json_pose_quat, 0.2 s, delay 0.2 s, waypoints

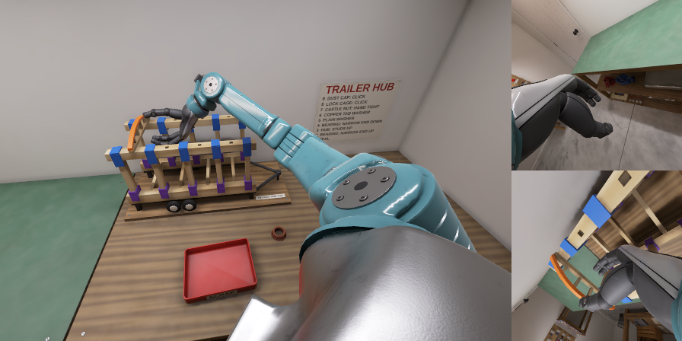R 635 -433 255, 79 62 -1, 1 -2 -100, 61, tips 15 8 125, 21 84 125, 4 84 125. L 469 379 243, 0 0 -100, -100 0 0, 50, tips 15 -14 124, 22 -80 125, 4 -79 126. Base. Head -60 39. Camera 92 -75 570, 39 -67 -63, -87 -50 0
{"right": {"position": [0.635, -0.433, 0.255], "rotation": [0.630, -0.642, 0.304, -0.314], "gripper": 0.061, "thumb": [0.015, 0.008, 0.125], "index": [0.021, 0.084, 0.125], "middle": [0.004, 0.084, 0.125]}, "left": {"position": [0.469, 0.379, 0.243], "rotation": [0.000, -0.707, 0.707, 0.003], "gripper": 0.050, "thumb": [0.015, -0.014, 0.124], "index": [0.022, -0.080, 0.125], "middle": [0.004, -0.079, 0.126]}, "base": [0.000, 0.000, 0.000], "head": [-1.052, 0.682]}

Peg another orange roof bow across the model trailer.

{"right": {"position": [0.628, -0.438, 0.255], "rotation": [0.631, -0.642, 0.303, -0.313], "gripper": 0.062}, "left": {"position": [0.469, 0.380, 0.243], "gripper": 0.051, "thumb": [0.015, -0.013, 0.124], "middle": [0.004, -0.080, 0.125]}}
